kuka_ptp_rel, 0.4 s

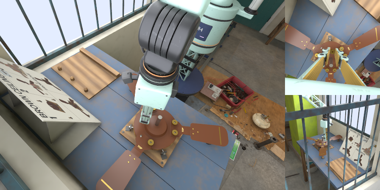R joints -6 57 73 0 51 -107, 972 104 127, -3 0 -100, -92 -40 3, 21. Torso joints 158. Camera 1219 199 610, -53 -27 -81, -59 80 12

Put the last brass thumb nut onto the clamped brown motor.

PTP_REL {A1 -0.92, A2 4.38, A3 -9.22, A4 -0.01, A5 4.77, A6 1.40}
GRIP(0.2)
